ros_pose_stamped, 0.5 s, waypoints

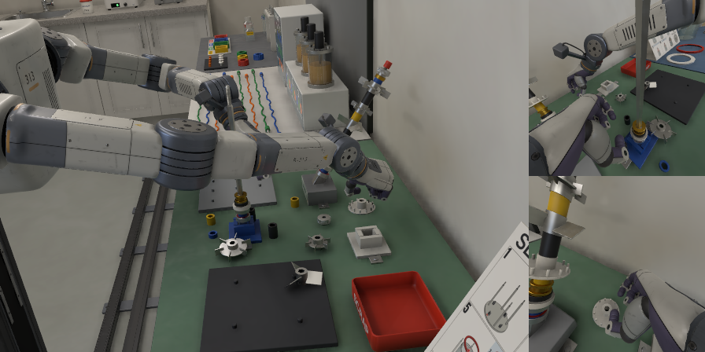R 753 56 46, -7 45 -89, 99 16 0, 15, tips 17 26 106, 17 68 107, 6 44 74, -10 40 66, -22 39 60. L 498 52 109, -19 -42 -89, -88 47 -3, 18, tips 17 -24 106, 17 -70 107, 6 -44 74, -10 -40 66, -21 -39 59. Camera 491 -976 612, 3 90 -43, 99 -8 -9
right_pose: {position: {x: 0.7525, y: 0.0560, z: 0.0463}, orientation: {x: -0.630, y: -0.740, z: -0.152, w: 0.178}}
right_gripper: {position: 0.0145}
right_thumb: {thumb_x: 0.0175, thumb_y: 0.0263, thumb_z: 0.1061}
right_index: {index_x: 0.0173, index_y: 0.0678, index_z: 0.1074}
right_middle: {middle_x: 0.0063, middle_y: 0.0438, middle_z: 0.0742}
right_ring: {ring_x: -0.0102, ring_y: 0.0404, ring_z: 0.0662}
right_little: {little_x: -0.0218, little_y: 0.0391, little_z: 0.0600}
left_pose: {position: {x: 0.4979, y: 0.0525, z: 0.1091}, orientation: {x: 0.499, y: -0.834, z: 0.134, w: 0.194}}
left_gripper: {position: 0.0179}
left_thumb: {thumb_x: 0.0169, thumb_y: -0.0237, thumb_z: 0.1062}
left_index: {index_x: 0.0173, index_y: -0.0696, index_z: 0.1072}
left_middle: {middle_x: 0.0060, middle_y: -0.0436, middle_z: 0.0740}
left_ring: {ring_x: -0.0102, ring_y: -0.0401, ring_z: 0.0660}
left_little: {little_x: -0.0212, little_y: -0.0392, little_z: 0.0592}

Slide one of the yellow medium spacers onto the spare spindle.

right_pose: {position: {x: 0.7525, y: 0.0559, z: 0.0463}, orientation: {x: -0.630, y: -0.740, z: -0.152, w: 0.178}}
right_gripper: {position: 0.0146}
right_thumb: {thumb_x: 0.0175, thumb_y: 0.0262, thumb_z: 0.1061}
right_index: {index_x: 0.0173, index_y: 0.0680, index_z: 0.1075}
right_middle: {middle_x: 0.0063, middle_y: 0.0438, middle_z: 0.0743}
right_ring: {ring_x: -0.0102, ring_y: 0.0404, ring_z: 0.0663}
right_little: {little_x: -0.0215, little_y: 0.0391, little_z: 0.0600}
left_pose: {position: {x: 0.5393, y: 0.0984, z: 0.1104}, orientation: {x: 0.718, y: -0.654, z: 0.182, w: 0.154}}
left_gripper: {position: 0.0175}
left_thumb: {thumb_x: 0.0168, thumb_y: -0.0238, thumb_z: 0.1061}
left_middle: {middle_x: 0.0060, middle_y: -0.0436, middle_z: 0.0741}
left_ring: {ring_x: -0.0103, ring_y: -0.0399, ring_z: 0.0659}
left_little: {little_x: -0.0208, little_y: -0.0393, little_z: 0.0593}
